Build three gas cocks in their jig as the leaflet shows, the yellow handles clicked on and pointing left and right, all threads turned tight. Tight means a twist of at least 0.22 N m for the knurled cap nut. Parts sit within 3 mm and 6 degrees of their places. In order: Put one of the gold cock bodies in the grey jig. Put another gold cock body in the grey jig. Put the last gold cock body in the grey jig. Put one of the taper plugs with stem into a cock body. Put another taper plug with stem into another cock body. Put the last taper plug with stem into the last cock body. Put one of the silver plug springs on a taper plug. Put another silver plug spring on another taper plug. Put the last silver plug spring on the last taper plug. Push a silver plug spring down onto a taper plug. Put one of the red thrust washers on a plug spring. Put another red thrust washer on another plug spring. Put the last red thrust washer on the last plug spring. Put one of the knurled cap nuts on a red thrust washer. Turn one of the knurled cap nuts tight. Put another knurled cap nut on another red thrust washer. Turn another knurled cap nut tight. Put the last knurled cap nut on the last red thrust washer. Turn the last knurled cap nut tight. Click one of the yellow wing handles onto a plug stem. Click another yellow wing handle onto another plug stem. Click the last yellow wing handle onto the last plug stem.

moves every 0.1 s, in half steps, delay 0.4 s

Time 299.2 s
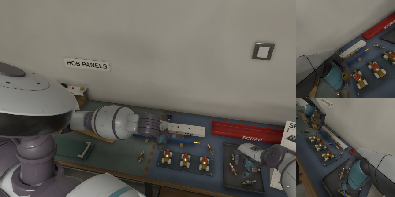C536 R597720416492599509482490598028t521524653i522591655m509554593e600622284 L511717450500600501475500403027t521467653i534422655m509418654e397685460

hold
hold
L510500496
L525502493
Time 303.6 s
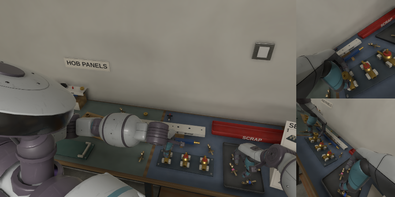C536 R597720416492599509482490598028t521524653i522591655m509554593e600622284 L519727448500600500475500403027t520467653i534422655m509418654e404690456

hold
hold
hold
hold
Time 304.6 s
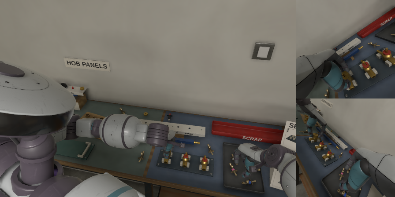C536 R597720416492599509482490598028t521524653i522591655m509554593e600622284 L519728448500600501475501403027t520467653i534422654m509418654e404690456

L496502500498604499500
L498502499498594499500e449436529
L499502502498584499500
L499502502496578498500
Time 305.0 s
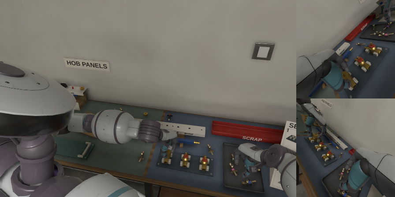C536 R597720416492599509482490598028t521524653i522591655m509554593e600622284 L519728448499600501435500424027t521467653i533422654m509419653e392683461

L499502502496574498500
L499504502498572499500e516450519
L499504502497570501500
L499504502499572502500t500484496
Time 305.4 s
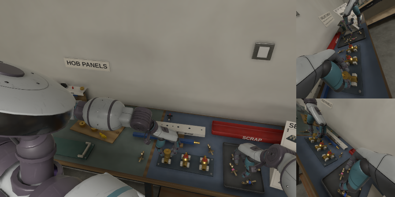C536 R597720416492599509482490598028t521524653i522591655m509554593e600622284 L518728448499600501402499482027t522467653i533422654m509419654e381670467

L499504502499576502500
L501504503499580502500e561498503
L501504503499584502500e575494503
L501504503499596502500
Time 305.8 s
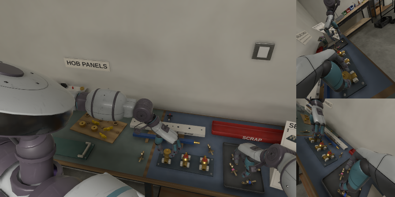C536 R597719416493599509482490598028t521524653i522591655m509554593e600622284 L518728448500600501406500533027t522467653i533422654m509419654e384660471

L501504503498608504500e613496492
L503504503500616504500
L503504503501620503500e628482483
L504504502503620503500
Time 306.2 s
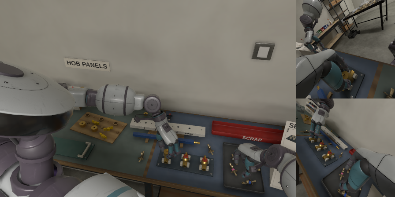C536 R597720416492599509482490598028t521524653i522591655m509554593e600622284 L518728448501600500438500579027t522467653i533422654m509419654e395659472

L504504502503618503500e613472477
L504504500503604503500e596454481
L504504500503584503500e575434490
L503502499503548503500
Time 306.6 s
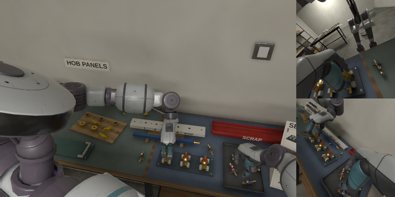C536 R597720416492599509482490598028t521524653i522591655m509554593e600622284 L518728449502600499514501599027t522467653i533422654m509419654e417658470

L503504499501518503500
L502504501501504503500e510494497
Lt499484496
hold
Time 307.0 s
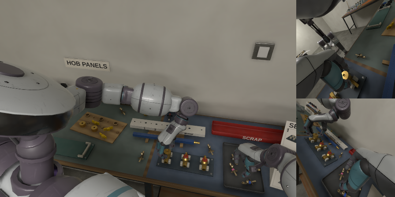C536 R597719417492599509482490598028t521524653i522591655m509554593e600622284 L518728449501600499576500565027t522467653i533422654m509419654e435649467

L500500500500500500500
hold
hold
hold
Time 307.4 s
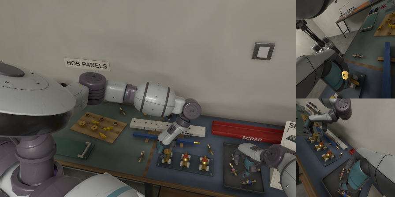C536 R597720416492599509482490598028t521524653i522591655m509554593e600622284 L518728449500600500582500558027t521467653i533422654m509418654e438646467

L500500500
hold
hold
hold
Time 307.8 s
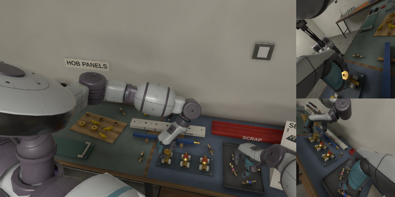C536 R597720416492599509482490598028t521524653i522591655m509554593e600622284 L518728449500600499581500558027t521467653i533422654m509418654e438646467

Lt500485496i499509498
L501502498500498500500t500493498i500504499m500503499
L501504498500494500500t501500500i500499500m500501500
L501504498500486500500t500501500m500499500
L500504500500472500500i499499500m500499500
L499504502501436498500i499499500m500499500e455516514
L499504502501400498500t500501500i500499500m500498500
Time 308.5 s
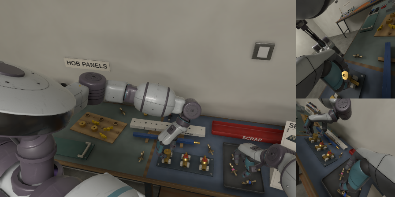C536 R597720416492599509482490598028t521524653i522591655m509554593e600622284 L518728449500600499581501559028t520468653i534422654m509418654e438646467

L497502503499380497500t500505500i500495500m500495500e396522527
L497500503499376497500t501504500i500492499m500494500
L497498503499376497500t501502500i500492499m500496500e371508525
L496500498497380497500i500496500
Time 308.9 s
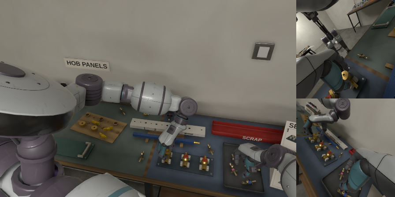C536 R597720416492599509482490598028t521524653i522591655m509554593e600622284 L518729449500600501557500582031t520469653i533419655m509416654e434648468

L499500497498392495500i500500501m500501500e384494513
L499498497498404495500m500502500e407472511
L499498497498416495500e434440514
L496500498500430496500e462420515
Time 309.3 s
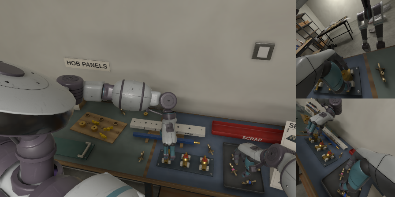C536 R597720417492599509482490598028t521524653i522591655m509554593e600622284 L518729449498600501473498596042t521472653i534411654m509411654e412651473

L498498499499442497500e478426511
L498500499499448497500
L499502497501448498500
L499500497501448498500
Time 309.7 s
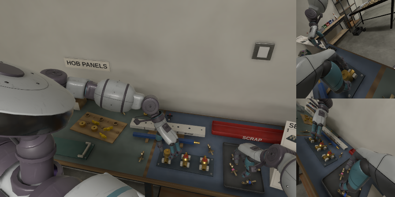C536 R597720416492599509482490598028t521524653i522591655m509554593e600622284 L518729449499600500420499559040t521472653i533412655m509412654e394645476

L499498497501448498500
L499500497501446498500
L503500499501446498500
L503500499500444500500e496548494
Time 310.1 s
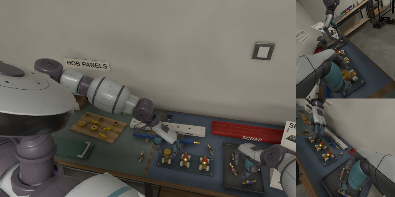C536 R597720416492599509482490598028t521524653i522591655m509554593e600622284 L518729448499600500403499524040t521472653i533412655m509412654e390634477

L503500499500432500500
L503500499503418499500e526560489
L503498499503406499500
L504498500502392501500e579562482
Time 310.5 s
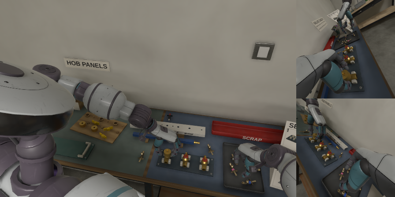C536 R597720416492599509482490598028t521524653i522591655m509554593e600622284 L518729448500600499401500486040t521472653i533412655m509412654e386640476

L505502498502382501500e607564477
L505500498502378501500
L503502497501384503500e617568462
L501502498500398504500e608534469
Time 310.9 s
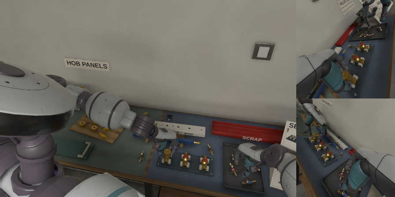C536 R597719416492599509482490598028t521524653i522591655m509554593e600622284 L518728448501600499427500432040t521472653i533412655m509412654e391652474

L501500498502424505500e589492484
L500498500502460505500
hold
hold
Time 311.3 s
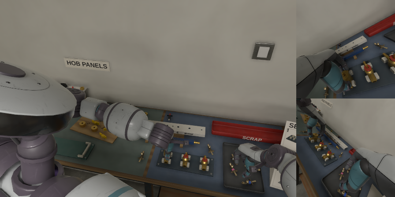C536 R597720416492599509482490598028t521524653i522591655m509554593e600622284 L519729448502600498501498400040t521472653i533412655m509412654e411666468

hold
L500500500500502500500t500497500i500504500m500502501e505484504
L501500498500506500500t500495500i500506500m500504501e503472510
L500498500502516501500i500506500m500505500e498458514
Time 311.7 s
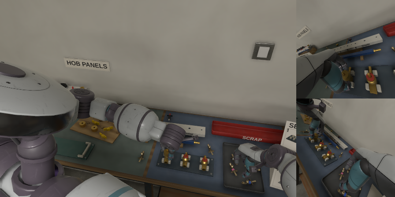C536 R597720416492599509482490598028t521524653i522591655m509554593e600622284 L519729448501600500527499404040t521472653i533412655m509412654e422665466

L498500499499528502500t500495500i500506500m500506500
L498500499499558502500t500496500i500501499m500500499e457454526
L498502499500588500500t500498499i500503499m500502499e423458529
L496500500500608500500t500492498i499505498m500505498
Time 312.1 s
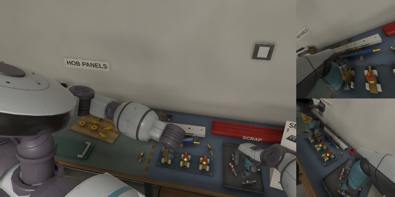C536 R597720416492599509482490598028t521524653i522591655m509554593e600622284 L519729448500600500524500403034t521469653i533416655m509415655e423662467

L494500500498618499500t501487496i499508498m500508497
L494498500498618499500t501485496i499509498m500509497e390442522
L495498502498612499500t500485496
L495498502498602499500e433436511
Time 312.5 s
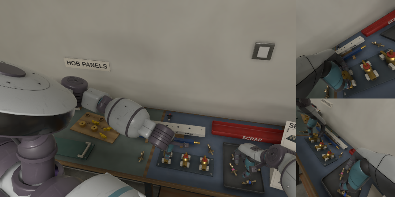C536 R597720416492599509482490598028t521524653i522591655m509554593e600622284 L519729448499600500477500403030t522467653i534419654m509416655e415653472

L497500503496586498500
L496500505496574498500e486434507
L496500505496568498500
L496500505497558501500
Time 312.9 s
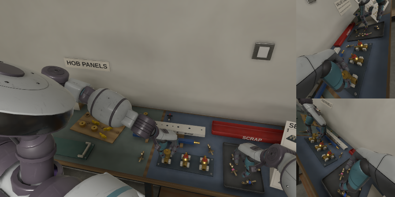C536 R597720416492599509482490598028t521524653i522591655m509554593e600622284 L518729448498600501413499450027t523465653i534420654m509418654e395642476

L498500506497548501500
L498500506499542502500
L498500506499540502500
L498500506499538502500e500522500
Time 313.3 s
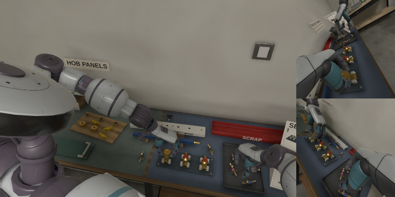C536 R597720416492599509482490598028t521524653i522591655m509554593e600622284 L518729448500600501400500502027t523465653i534420655m509417654e391629478

L498500506499540502500
L497502503499548502500
L498500504499556502500
L498500504499562502500
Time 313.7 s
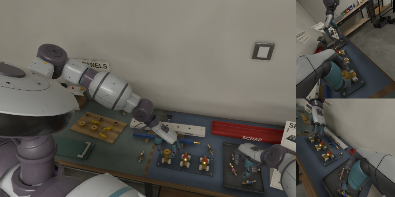C536 R597720416492599509482490598028t521524653i522591655m509554593e600622284 L518729448500600500405500532027t522465653i534420655m509417654e397619478

L498500504499564502500e535546495
L500502504499578502500
L500502504501596503500e587528488
L502502505501610503500
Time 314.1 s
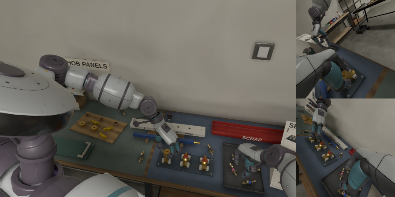C536 R597720416492599509482490598028t521524653i522591655m509554593e600622284 L518729448500600500422500563027t522465653i534420655m509417654e396630478

L505500504500616504500e625504475
L505502504502620505500e630494469
L504500502503622503500e624484467
L504500502503614503500
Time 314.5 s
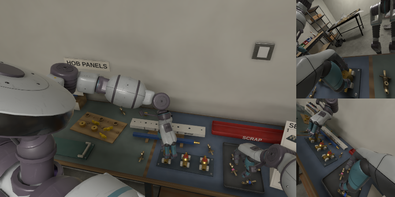C536 R597720416493599509482490598028t521524653i522591655m509554593e600622284 L518729449501600500472500596027t522465653i534420655m509417654e407639476

L504500502503596503500e581482471
L504498502503564503500
L502498501503530503500
hold
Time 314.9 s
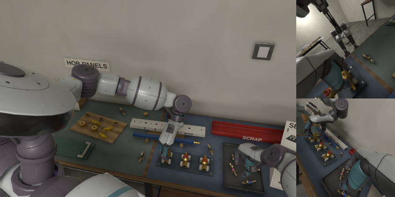C536 R597720416492599509482490598028t521524653i522591655m509554593e600622284 L518729449502600499554500584027t522465653i534420655m509417654e430639471

hold
Lt499487497m500507498
L502500501500498500500t500494499i499504499m500504499
L502500501500494500500t501500500i500499500m500501500
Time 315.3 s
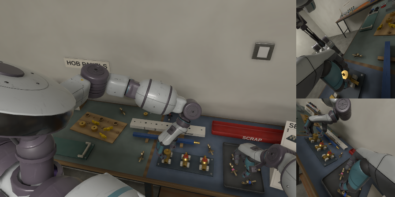C536 R597720416492599509482490598028t521524653i522591655m509554593e600622284 L518729449500600499581500558027t522465653i534420655m509417654e441637467

L502500501500486500500t501500500m500499500
L500500500501470498500t501501500i500499500
L497500501501434498500i500499500m500499500e453510520
L497502503501400498500t500502500i500499500
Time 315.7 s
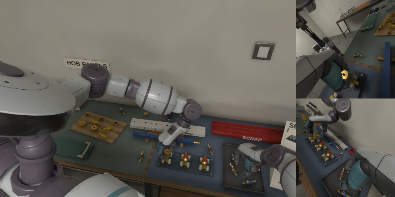C536 R597720416492599509482490598028t521524653i522591655m509554593e600622284 L518729449499600500581501559028t521466653i534420655m509417654e442637467

L495500502499382497500t500504500i500496500m500496500e396514533
L496500500497378497500m500497499e380506533
L497496501497378497500t500502500
L497500497497380497500e375490525
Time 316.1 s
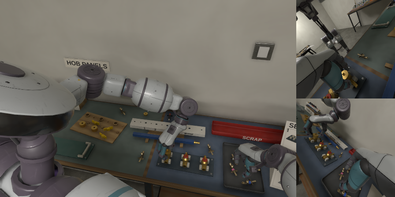C536 R597720416492599509482490598028t521524653i522591655m509554593e600622284 L518729449499600501557499582031t522467653i534417655m509414655e437638469

L497498497500394496500i500499500m500501500
L497496497500408496500t500501500e416466511
L497498497498418495500
L499498497498434495500e461452506
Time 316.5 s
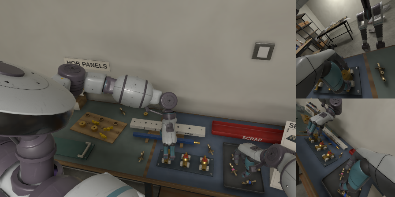C536 R597720416492599509482490598028t521524653i522591655m509554593e600622284 L518729449498600501474499597038t521471653i534414655m509411654e415639475

L499502497499450497500
L501500498501456498500
L499500497501458498500
L497500497501458498500e496472500
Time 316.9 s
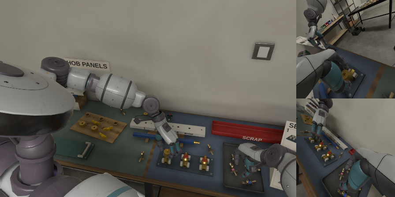C536 R597719416492599509482490598028t521524653i522591655m509554593e600622284 L518728449499600500421499561039t521471653i534413655m509412654e398632477

L498500495500456500500e478516500
L501500498498452499500
L502498501501448498500
L502500501501448498500
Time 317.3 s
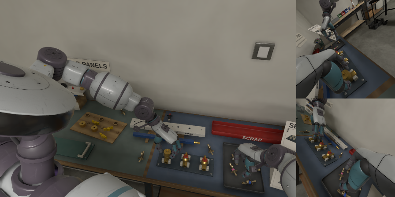C536 R597720416492599509482490598028t521524653i522591655m509554593e600622284 L518729449499600500405499533039t521471653i534413655m509412654e396622478

L503500499501446498500
L503500497501436498500
L503500497503420499500e515570491
L503500499503406499500
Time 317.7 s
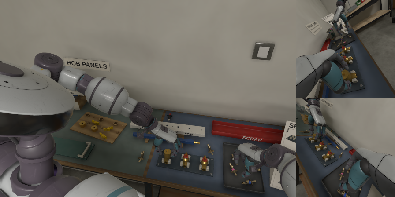C536 R597720417492599509482490598028t521524653i522591655m509554593e600622284 L517729448499600500400499498039t521471653i534413655m509412654e392628478

L505498498503396499500e570562488
L503502497500388500500e596560483
L505500498502382501500e614560475
L504502500501380503500
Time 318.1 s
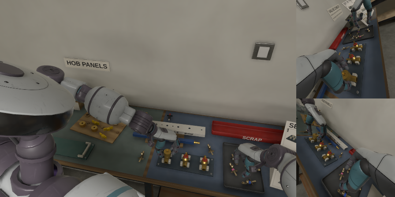C536 R597720416492599509482490598028t521524653i522591655m509554593e600622284 L518729448500600499413500450039t521471653i534413655m509412654e390642476

L503500497500394504500e608548464
L500504496500416504500e595502479
L501500498502450505500e564478492
hold
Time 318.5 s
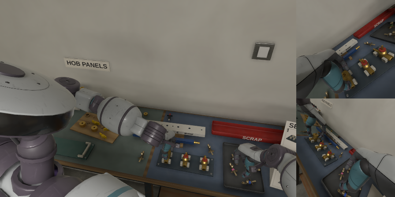C536 R597720416492599509482490598028t521524653i522591655m509554593e600622284 L519728448502600499476499403039t521471653i534413655m509412654e406655473

L498500499
hold
hold
hold
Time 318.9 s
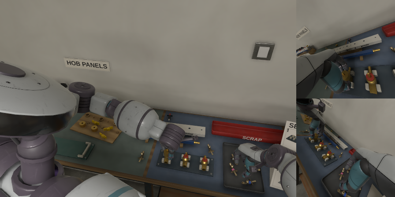C536 R597720416492599509482490598028t521524653i522591655m509554593e600622284 L519729448501600500527500404039t521471653i534413655m509412654e423659468

L500500500500502500500t500497500i499505499m500503500e503488503
L500500500500506500500t500496500i499506499m500504500e503474508
L500498500500514500500i500505500m500504500e499460513
L498498499500528500500t500497500i500504500m500504500
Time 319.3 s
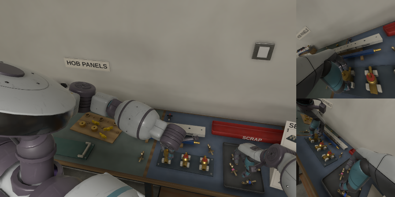C536 R597720416492599509482490598028t521524653i522591655m509554593e600622284 L519729448500600500527500404039t521471653i534413655m509412654e424658468

L498500499500560500500t500497500i500498500m500499500e454456522
L496502498500592500500t500497500e420460528
L496498500500612500500i500503500m500502500
L494502500500620500500t500492498i499507499m500506499e385450526
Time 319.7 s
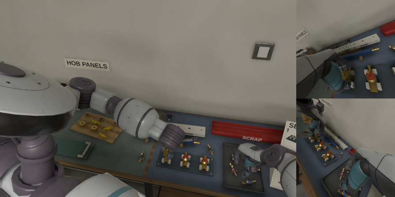C536 R597720416492599509482490598028t521524653i522591655m509554593e600622284 L519729448500600500520500402031t522468653i534418654m509415654e425653470

L495498502498618499500t501486496i499510498m499509497
L496498500498614499500t501485496e410436513
L495498502496602498500t500485496i499509498m500508497
L497498503496588498500e467430506
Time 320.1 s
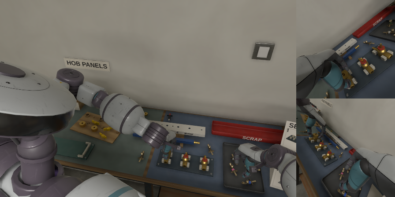C536 R597720416492599509482490598028t521524653i522591655m509554593e600622284 L518729448499600501455500411030t522466653i534417655m509415654e411645474

L497500503496576498500
L497500503497568501500
L498500504497552501500e543408496
L498500504497538501500
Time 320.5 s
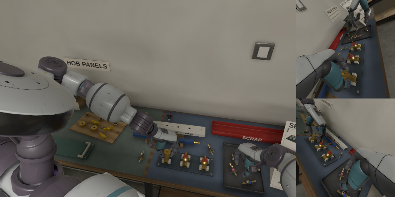C536 R597720417492599509482490598028t521524653i522591655m509554593e600622284 L518729448499600501405499468027t522465653i534419655m509417654e395632477

L498500506499532502500e540438493
L498500506499530502500e523472496
L498500504499530502500e499514502
L498500504500530500500e476552505
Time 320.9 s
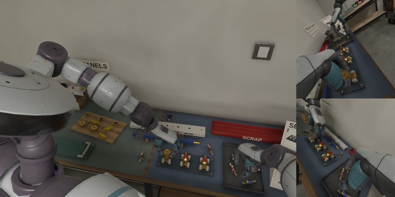C536 R597720416492599509482490598028t521524653i522591655m509554593e600622284 L518729448500600500401500511027t522465653i534419655m509417654e398616478

L498500504500530500500e465576507
L499500502499536502500e465594505
L499500502499550502500e478604500
L500500504499560502500
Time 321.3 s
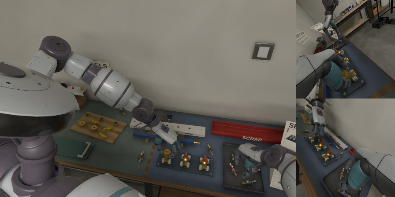C536 R597720416492599509482490598028t521524653i522591655m509554593e600622284 L518729448500600501406500533027t522465653i534419655m509417654e403610477

L500500504499564502500
L500500504499574502500e551544493
L501502503499592502500
L501500503501606503500e602522483
